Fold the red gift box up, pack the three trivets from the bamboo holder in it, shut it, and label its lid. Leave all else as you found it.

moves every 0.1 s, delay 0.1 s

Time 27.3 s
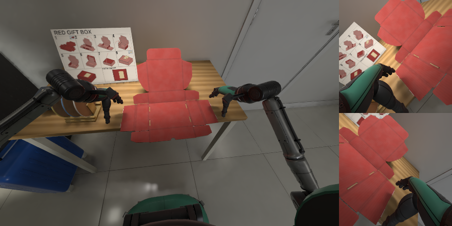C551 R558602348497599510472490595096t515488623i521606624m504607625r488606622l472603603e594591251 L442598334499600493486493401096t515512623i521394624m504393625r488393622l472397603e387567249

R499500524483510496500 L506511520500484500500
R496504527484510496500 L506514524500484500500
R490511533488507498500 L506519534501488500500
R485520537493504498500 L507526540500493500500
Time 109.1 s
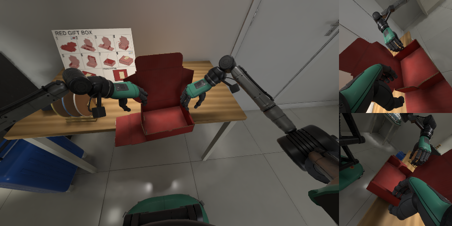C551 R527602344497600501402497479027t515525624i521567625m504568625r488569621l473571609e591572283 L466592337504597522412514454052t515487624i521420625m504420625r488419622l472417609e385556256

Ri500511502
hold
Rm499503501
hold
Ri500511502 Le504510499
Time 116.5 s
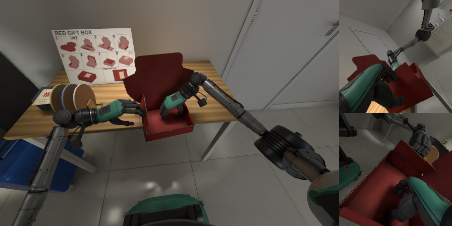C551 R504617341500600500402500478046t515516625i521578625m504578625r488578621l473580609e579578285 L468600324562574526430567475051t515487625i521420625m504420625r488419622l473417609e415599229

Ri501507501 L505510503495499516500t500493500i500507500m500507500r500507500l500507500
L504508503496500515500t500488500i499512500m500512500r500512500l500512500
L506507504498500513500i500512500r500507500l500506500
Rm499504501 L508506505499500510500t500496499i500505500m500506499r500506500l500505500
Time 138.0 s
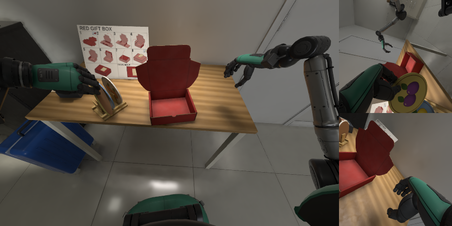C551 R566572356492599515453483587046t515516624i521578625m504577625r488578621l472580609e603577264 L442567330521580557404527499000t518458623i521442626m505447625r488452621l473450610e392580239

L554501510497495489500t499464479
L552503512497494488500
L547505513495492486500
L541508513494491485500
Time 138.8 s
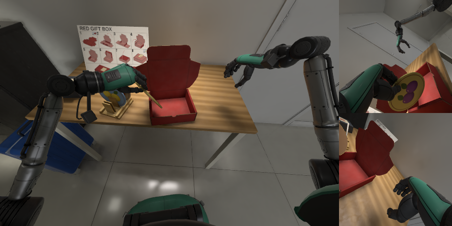C551 R566572356492599515453483587046t515516624i521578625m504577625r488578621l472580609e603577264 L478572340539577551424558472000t518459623i521443626m505447625r488452621l473450610e412593246

L530511514494490485500
L530513513494490485500
L530512514494490485500
L529512513494491486500
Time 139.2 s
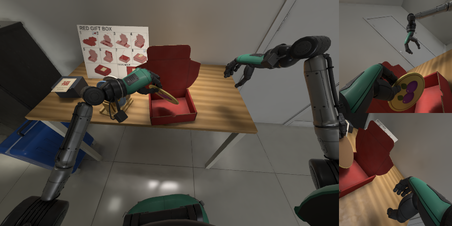C551 R566572356492599515453483587046t515516624i521578625m504577625r488578621l472580609e603577264 L492577346548572550442569457000t518459623i521443626m505447625r488452621l473450610e425598245

L518508508496494491500e518506497
L506504503499497496500e505502497
Lt497464479i497530485m500511493
hold
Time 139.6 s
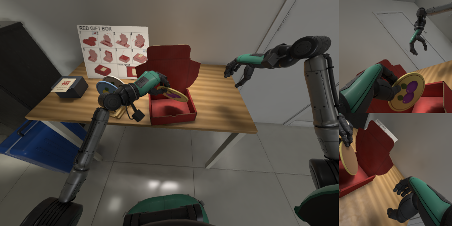C551 R566572356492599515453483587046t515516624i521578625m504577625r488578621l472580609e603577264 L497578348552569550451572451000t517459623i521443626m505447625r488452621l473450610e430600244

hold
hold
hold
L499500501
hold
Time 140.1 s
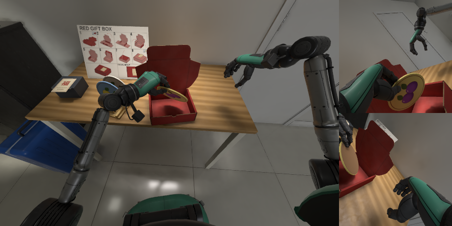C551 R566572356492599515453483587046t515516624i521578625m504577625r488578621l472580609e603577264 L496579348552569550451572451000t517459624i522444627m504448625r488452621l473450610e430600244

L500500500
hold
hold
L504512504501496499500t496463479e497501496
L508525509503493498500e500503491
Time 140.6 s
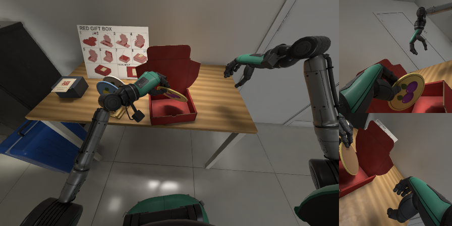C551 R566572356492599515453483587046t515516624i521578625m504577625r488578621l472580609e603577264 L497580349551569552452573451000t517459624i522444626m504448625r488452621l473450610e429600243

L507531508502494498500e501503490
L504526505t497471486i498522490m500508496r501504498e500502493
L499520500498499501500t498489496i499507497m500503498r500501499
L497514498496500503500t501500500i501499500m500499500r500499500l500499500
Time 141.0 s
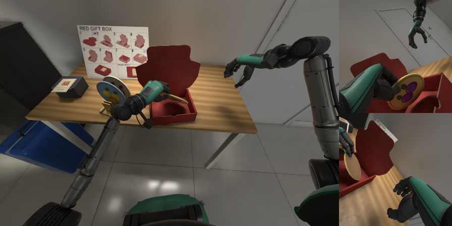C551 R566572356492599515453483587046t515516624i521578625m504577625r488578621l472580609e603577264 L499592351549568555455573449000t516460624i520444626m504448625r488451621l473450610e429601241

L496510497495500505500t501501500i502499500m500498500l500498500
L495510496494500506500t500499500m501500500l500499500
L495514496491500508500t499499499m501500500l500499500
L495519496488500511500t499501499i500497500m500498500r500497500l500497500
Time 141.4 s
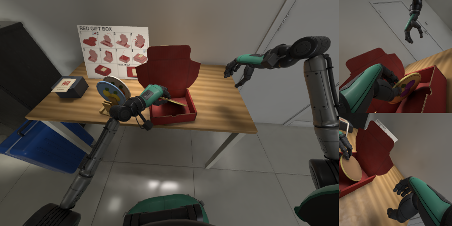C551 R566572356492599515453483587046t515516624i521578625m504577625r488578621l472580609e603577264 L497597349543577548449564443004t517463625i522442627m505446625r488450621l473448610e429601241

L496518497489500510500t499508499i500491499m500490500r500488500l500487500
L497515498491500508500t498515499i500484499m500484500r500485500l500482500e497497508
L498513499493500506500t498521499i499486499m500483500r500483500l500482500e496497507
L498513500494500506500t498508500i499501500m500498500r500495500l500496499
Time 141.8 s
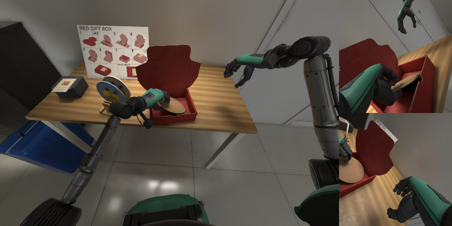C551 R566572356492599515453483587046t515516624i521578625m504577625r488578621l472580609e603577264 L495604348533587537442550435033t515478624i522428626m504431625r488435621l473431610e429599244

L499516500493499507500t499507500i499502500m500499500r500494500l500496499
L500518500492499507500t499506500i500498500m500497500r500493500l500494500
L500515499493500506500t500513499i500489500m500488500r500487500l500489500
L498511498495500504500t501514499i500487500m500487500r500487500l500490500
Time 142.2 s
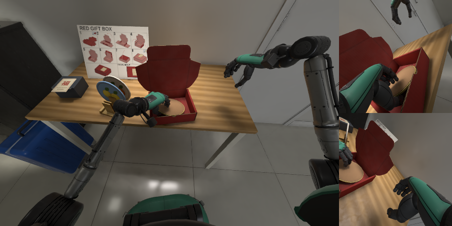C551 R566572356492599515453483587046t515516624i521578625m504577625r488578621l472580609e603577264 L495611348525592529439539431043t514486624i521428626m504428625r488427622l473425609e429599246

L496506496496500503500t501511499
L494502494497500503500t501499501l500495500
L494499493497500503500t500493502
L493497492498501503500t500497501i500503500m500503500r500503500l500503500
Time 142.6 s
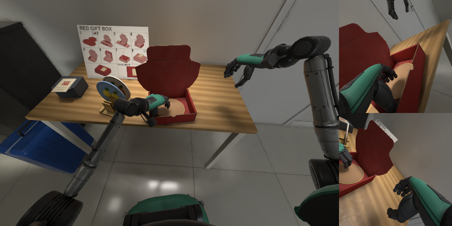C551 R566572356492599515453483587046t515516624i521578625m504577625r488578621l472580609e603577264 L493613345520595523437531429061t515494624i521417626m504417625r488417621l473415609e428598247

L487480493501504503500t500495500i500508500m500509500r500509500l500510500
L479462495503507505500t500491500i500512500m500512500r500512500l500511500
L473450496505508506500t500488500i500512500m500512500r500512500l500511500
L471451495506509506500t500488500m500510500r500510500l500504500
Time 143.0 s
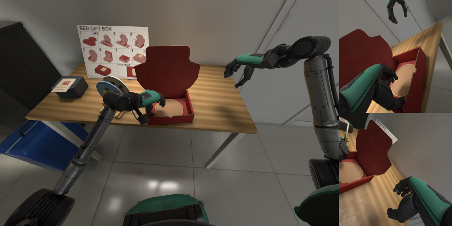C551 R566572356492599515453483587046t515516624i521578625m504577625r488578621l472580609e603577264 L485600343516595525430529435040t515484624i521429626m504429625r488428622l473427609e421595249

L466457496507512507500t500489500i500506500m500505500r500505500l500505500
L460464497508514508500t500496500i500502500m500501500r500503500
L455472498508514509500t500491498i500509498m500504499
L453478498508515509500t500499500i500502500m500502500e473484498
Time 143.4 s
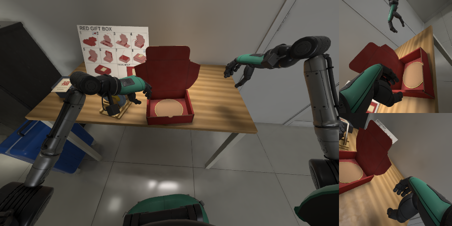C551 R566572356492599515453483587046t515516624i521578625m504577625r488578621l472580609e603577264 L469585342511593534417527451024t515474624i521435625m504434625r488434622l473432609e409588252

L452481499509515509500t500497500i500502500m500501500e475485496
L451481499509515509500t501484496i500507498m500504499e476484496
L451482499509515510500t500499500i500498500m500499500
L451483499509515510500t500502501
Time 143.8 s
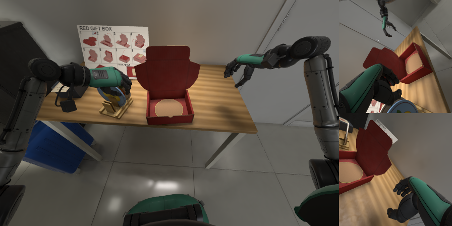C551 R566572356492599515453483587046t515516624i521578625m504577625r488578621l472580609e603577264 L452579342508590543407522470010t516465622i521441624m504437625r488434622l473432609e402583250

L451487499509515509500
L449490500508514509500
L448495501508514509500
L447498501509514510500
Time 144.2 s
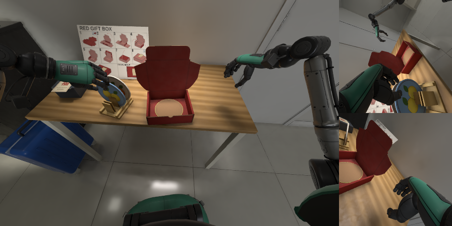C551 R566572356492599515453483587046t515516624i521578625m504577625r488578621l472580609e603577264 L428574342506584554401510495020t515471624i521435625m504435625r488435622l473432609e392575248

L446503501509515510500
L445505502509515510500
L445507503509514509500
L448506503509513509500
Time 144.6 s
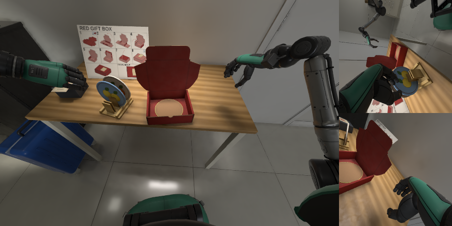C551 R566572356492599515453483587046t515516624i521578625m504577625r488578621l472580609e603577264 L406575344508577563401496517020t515471624i521435625m504435625r488435622l473432609e388570246

L467504501505509506500
L487501500
L500500500500500501500
hold
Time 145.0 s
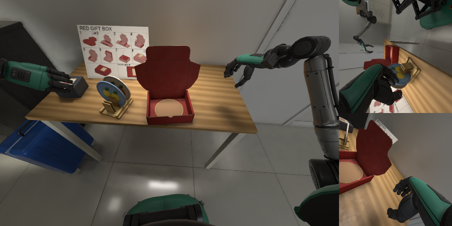C551 R566572356492599515453483587046t515516624i521578625m504577625r488578621l472580609e603577264 L397576344509574566403490524021t515471624i521435625m504435625r488435622l473432609e386568247

hold
hold
hold
L507498502498493499500
L515497505495487497500
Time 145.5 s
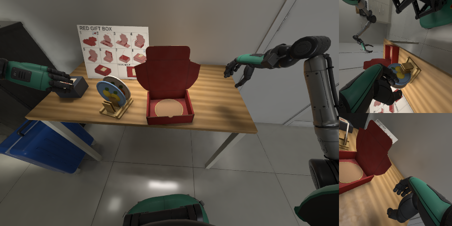C551 R566572356492599515453483587046t515516624i521578625m504577625r488578621l472580609e603577264 L398576344507575566403491521021t515471624i521435625m504435625r488435622l473432609e387568247

L519496506494483496500
L519496506494483496500
L518497506494483496500
L518496506495483496500
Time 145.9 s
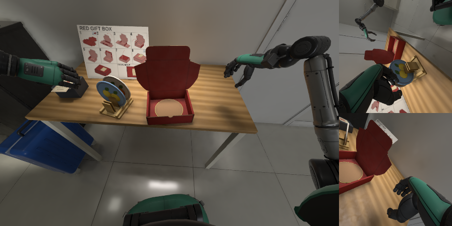C551 R566572356492599515453483587046t515516624i521578625m504577625r488578621l472580609e603577264 L405575346497580560400496501021t515471624i521435625m504435625r488435622l473432609e387570247

L518496506495483496500
L518496506494483496500
L518496507494483496500
L518496507495483496500
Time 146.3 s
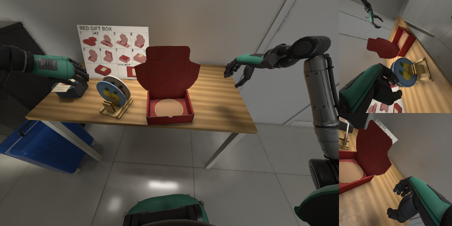C551 R566572356492599515453483587046t515516624i521578625m504577625r488578621l472580609e603577264 L412574349487586550404501473021t515471624i521435625m504435625r488435622l473432609e389571249

L517496506495483496500
L517496506494483496500
L517496507494483496500
L518496507494482496500
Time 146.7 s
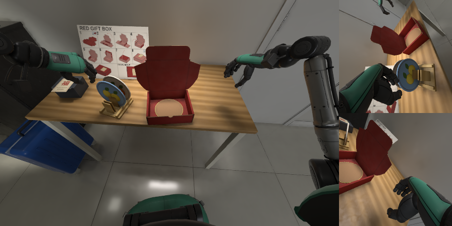C551 R566572356492599515453483587046t515516624i521578625m504577625r488578621l472580609e603577264 L419572351481590538413503451021t515471624i521435625m504435625r488435622l473432609e392571254

L517496507494482496500
L517496506495483496500
L517496507495483497500
L517496507494483497500
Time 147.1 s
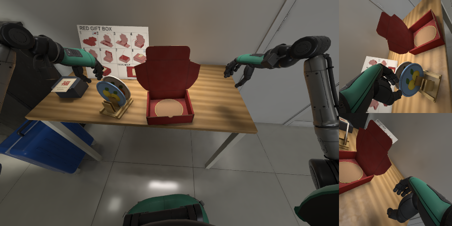C551 R566572356492599515453483587046t515516624i521578625m504577625r488578621l472580609e603577264 L426571354478594525428502431021t515471624i521435625m504435625r488435622l473432609e396570260

L517496507494483496500
L517496507494483496500
L517496507494483496500
L515496506495484496500
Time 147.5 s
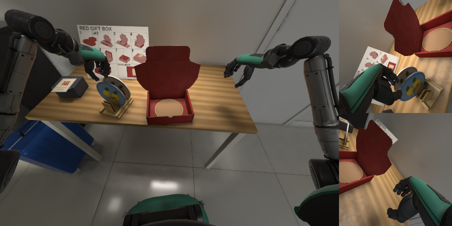C551 R566572356492599515453483587046t515516624i521578625m504577625r488578621l472580609e603577264 L433570356479597513444499417021t515471624i521435625m504435625r488435622l473432609e401569266

L510498503497490498500
L504499501
hold
hold
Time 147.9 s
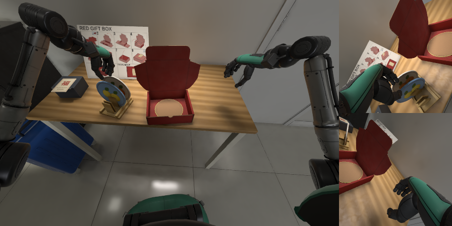C551 R566572356492599515453483587046t515516624i521578625m504577625r488578621l472580609e603577264 L436569357480598506455497411021t515471624i521435625m504435625r488435622l473432609e405568270

L498515501t500498500i500502500m500502500r500503500l500503500
L496530502t500495499m500501500
L494536502t501485496i500507498m500504499
L494529502t500498500i500501500m500501500
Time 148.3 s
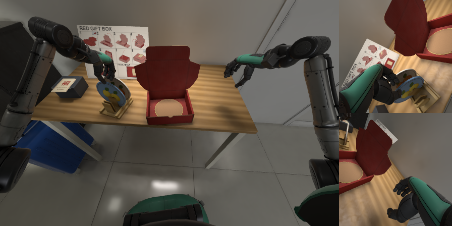C551 R566572356492599515453483587046t515516624i521578625m504577625r488578621l472580609e603577264 L435577358480598506455497411016t515467624i521437625m504436625r488437622l473435609e404570268

L496518501t501491497i500505498m500503499
Lt499507502i500498501m500500501
hold
Li500496501m500501501r500503500l500503500
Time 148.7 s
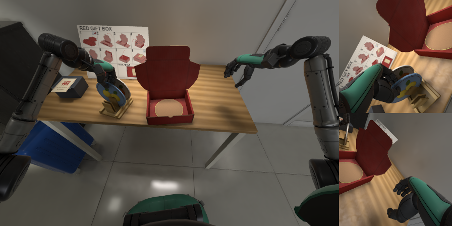C551 R566572356492599515453483587046t515516624i521578625m504577625r488578621l472580609e603577264 L434583358480598507454497411012t515465624i521439625m504438625r488437622l473435609e404573265

Lm500505500r500505500l500505500
Lm500506499r500505500l500505500
Lm500506499r500505500l500505500
Lm500505500r500505500l500505500
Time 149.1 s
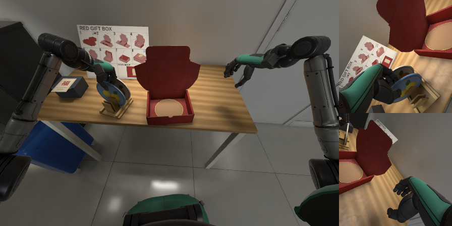C551 R566572356492599515453483587046t515516624i521578625m504577625r488578621l472580609e603577264 L434583358480598507455497411013t515468624i521436625m504444625r488443622l473441609e404573265

Lm500504500r500505500l500505500
Lt501492498i500503499m500501499r500501500l500501500
Lt503476491i500512496m500505496r500499500
Lt505463481i499519492m500509494
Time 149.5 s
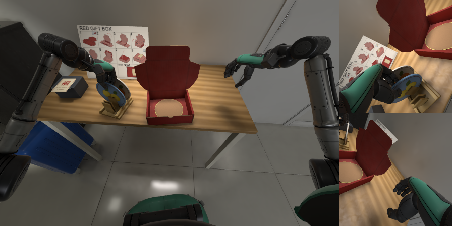C551 R566572356492599515453483587046t515516624i521578625m504577625r488578621l472580609e603577264 L434583358480598507454497411007t515464623i521438625m504445625r488447622l473444609e404573265

Lt505466481i499518493m501512494
Lt504469482i499518493m501513494
Li499519492m501514493r500501500l500501500
Lt503469482i499520491m500516492r500502500l500502500
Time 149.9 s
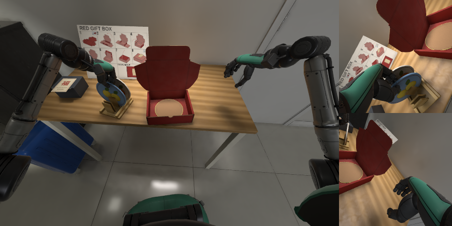C551 R566572356492599515453483587046t515516624i521578625m504577625r488578621l472580609e603577264 L434583358480598507454497411000t516457622i519441624m504444625r488445622l473444609e404573265

Li500521491r500503500
hold
Lt504468481r501507497
Lt501467480i493519491m504514493r501505498
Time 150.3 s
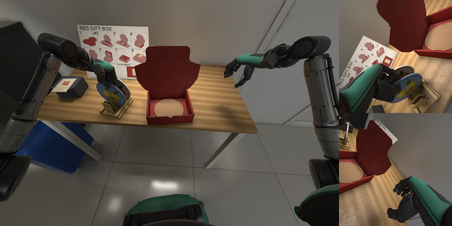C551 R566572356492599515453483587046t515516624i521578625m504577625r488578621l472580609e603577264 L434583358480598507454497411000t519459622i528443624m501447624r487447622l473445609e403573265

L502493499
L505480498
L510468496t501467481i496521490m504514492r500502499
L517466494
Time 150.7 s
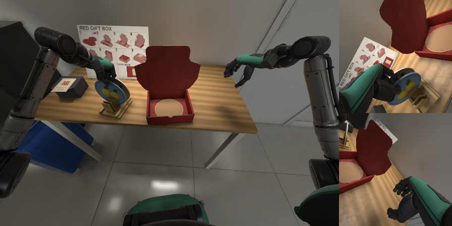C551 R566572356492599515453483587046t515516624i521578625m504577625r488578621l472580609e603577264 L436577357480598507454497411000t518458622i523442625m503447625r488449621l473445609e404571267

L528471490500500499500
L539480486501500498500t499467480m498513493r500501499
L547486483501501498500
L548489481501501498500
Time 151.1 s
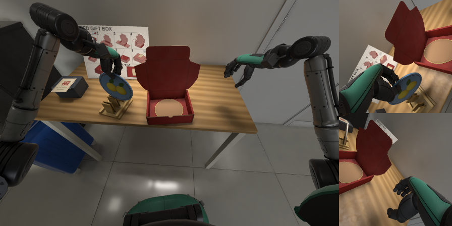C551 R566572356492599515453483587046t515516624i521578625m504577625r488578621l472580609e603577264 L450568352482598508454499411000t518458622i524442624m502446625r487448621l473445609e409570272

L541490480503503495500t500467481m503514492r501504498
L529493478507506491500
L513496478509508489500i496521490m504515492
L499499481510509488500e490525470
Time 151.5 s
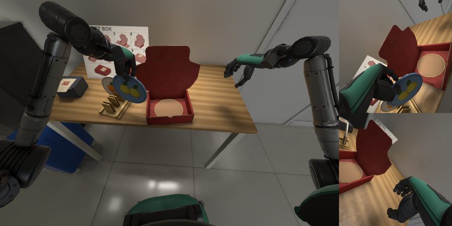C551 R566572356492599515453483587046t515516624i521578625m504577625r488578621l472580609e603577264 L463564344493598518448512415000t517458622i523442624m502447625r487449621l473445609e410575269

L494502485510509487500
L497505489510509487500t499468481m499513493
L505507494510509487500
L515509498510509487500i500522489m500514492r500501500
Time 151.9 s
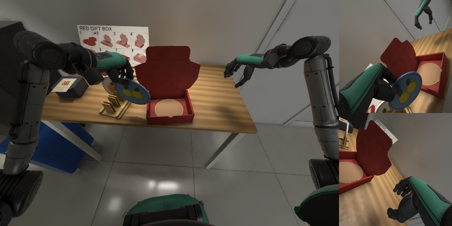C551 R566572356492599515453483587046t515516624i521578625m504577625r488578621l472580609e603577264 L463566340514594531442533425000t517457622i519441625m501448625r488451620l473445609e408585255

L524512503510508487500m504515491
L532514506510508487500i500523489m502514492r501500500
L536516509510508487500t497468481i497522489m498512493r500499500
L539516510510509487500
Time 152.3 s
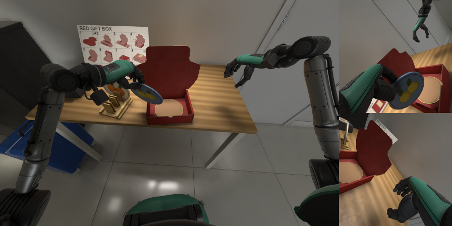C551 R566572356492599515453483587046t515516624i521578625m504577625r488578621l472580609e603577264 L476571343535584541442554438000t519458622i520442624m508447625r488450621l473445609e414592248

L539517510510509487500t496469482i500521490r500503499
L539517510510508487500
L530513508509506489500
L515506504i499522489m498513493r500501500
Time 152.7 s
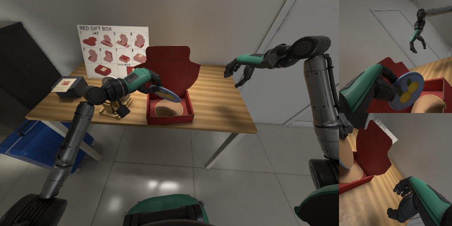C551 R566572356492599515453483587046t515516624i521578625m504577625r488578621l472580609e603577264 L491577347553571547447571453000t519458622i521442624m507446625r488451621l473445609e422597246

hold
hold
Lt495469482r500499500
L500500500
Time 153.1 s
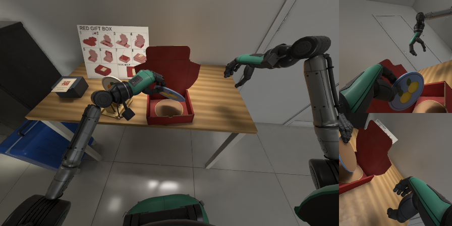C551 R566572356492599515453483587046t515516624i521578625m504577625r488578621l472580609e603577264 L492577347554569547448572454000t519458622i520442624m508446625r488451621l473445609e422597245

L501502501
L506513504502497498500m497514492r501503499
L511525508503494497500
L510531507502494498500
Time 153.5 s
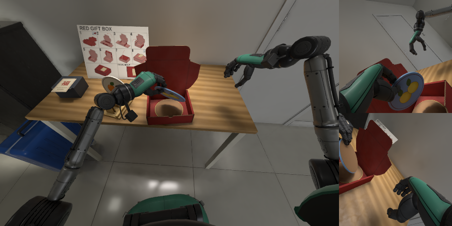C551 R566572356492599515453483587046t515516624i521578625m504577625r488578621l472580609e603577264 L495583349554567551451574454000t517458622i519442624m505446625r488450621l473445609e425599243

L505527504t498477488i501517492m500511494r500501499
L499519501498499502500t499492497i501506498m500504498r500500499
L496513498496500504500t500501500i500499500m501500500r500499500l500499500
L496509497495500505500t500501500i500499500m500499500r500499500l500498500e501500499
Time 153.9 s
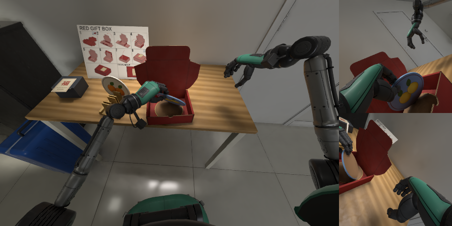C551 R566572356492599515453483587046t515516624i521578625m504577625r488578621l472580609e603577264 L495591350551570551451572451001t518459622i519441625m505446626r488450621l473445609e426600241

L496511496494500506500t500499500l500499500e501500500
L495515496491500509500t499499500i500499500r500499500l500499500e500499503
L494519496489500511500t499501499i499497500m501497500r500497500l500497500
L495517497490500510500t498510500i500489500m501489499r500488500l500489500
